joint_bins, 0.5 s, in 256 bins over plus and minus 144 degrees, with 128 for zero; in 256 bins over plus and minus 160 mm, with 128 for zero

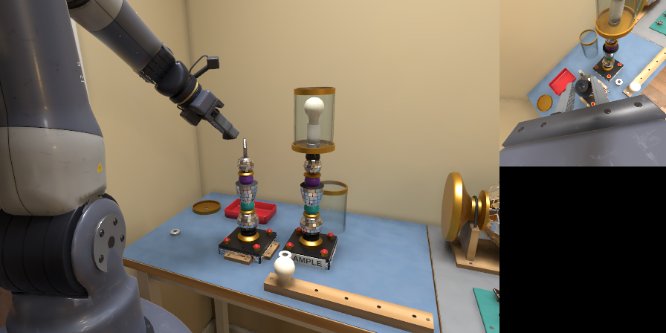R joints -21 7 105 -49 46 -100, 492 34 326, 62 -35 -70, -50 -86 -1, 33. Torso joints 461. Base. Camera -122 -348 458, 84 45 -29, 46 -89 -4

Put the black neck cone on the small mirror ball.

129 128 127 128 127 127 60 128 128 128 128
